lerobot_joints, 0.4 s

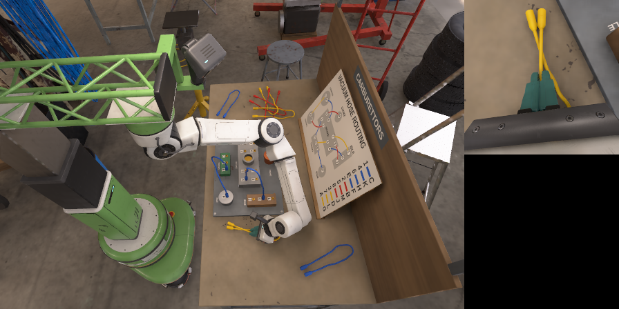R joints -21 74 121 87 -101 -78 -50, 611 -162 18, -51 14 -85, 26 97 1, 5. Torso joints 483. Base. Camera 592 -495 1125, -5 55 -84, 100 0 -7
{"j1.pos": -20.7, "j2.pos": 73.8, "j3.pos": 121.3, "j4.pos": 86.5, "j5.pos": -101.0, "j6.pos": -77.9, "j7.pos": -49.7, "grip.pos": 5, "t1.pos": 482.7, "forward.pos": 0.0, "left.pos": 0.0, "turn_left.pos": 0.0}

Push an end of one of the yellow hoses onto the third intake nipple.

{"j1.pos": -20.6, "j2.pos": 74.0, "j3.pos": 120.7, "j4.pos": 85.9, "j5.pos": -102.4, "j6.pos": -79.5, "j7.pos": -49.0, "grip.pos": 0, "t1.pos": 482.6, "forward.pos": 0.1, "left.pos": 0.0, "turn_left.pos": 0.0}
